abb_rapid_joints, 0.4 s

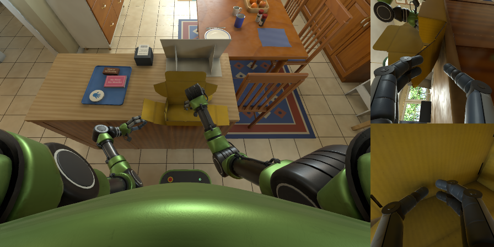R joints -23 12 90 -21 -98 -65, 554 -27 845, 23 37 -90, -2 93 38, 12, tips 0 -15 145, 12 14 147, -12 14 147. L joints 40 -3 83 48 -93 -105, 455 254 854, 48 -88 -1, 0 1 -100, 36, tips 0 28 146, 12 -24 146, -12 -26 147. Torso joints 653. Base. Head 0 66. Camera 88 2 1636, 41 0 -91, 0 -100 0
T_ROB_R: MoveAbsJ [-22.5,11.8,90.4,-21.2,-98.3,-65.0], vmax, fine, tool0;
T_ROB_R: g_MoveTo 11.8;
T_ROB_R: Set_thumb [0.0,-15.0,145.2];
T_ROB_R: Set_index [11.5,14.2,146.6];
T_ROB_R: Set_middle [-11.5,13.7,146.8];
T_ROB_L: MoveAbsJ [40.3,-2.6,83.3,48.3,-92.6,-104.9], vmax, fine, tool0;
T_ROB_L: g_MoveTo 35.9;
T_ROB_L: Set_thumb [0.0,28.2,145.5];
T_ROB_L: Set_index [11.5,-23.6,146.1];
T_ROB_L: Set_middle [-11.5,-26.0,146.6];
Set_torso [653.0];
Set_base [0.0,0.0,0.0];
Set_head [-0.2,65.9];

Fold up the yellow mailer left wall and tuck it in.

T_ROB_R: MoveAbsJ [-22.3,11.6,88.5,-20.8,-97.1,-64.6], vmax, fine, tool0;
T_ROB_R: g_MoveTo 42.2;
T_ROB_R: Set_thumb [0.0,-45.1,150.3];
T_ROB_R: Set_index [11.5,13.6,147.0];
T_ROB_R: Set_middle [-11.5,13.8,146.7];
T_ROB_L: MoveAbsJ [30.2,-6.1,94.1,49.9,-89.9,-92.8], vmax, fine, tool0;
T_ROB_L: g_MoveTo 47.8;
T_ROB_L: Set_thumb [0.0,32.4,145.9];
T_ROB_L: Set_index [11.5,-33.8,146.3];
T_ROB_L: Set_middle [-11.5,-30.7,146.5];
Set_torso [652.0];
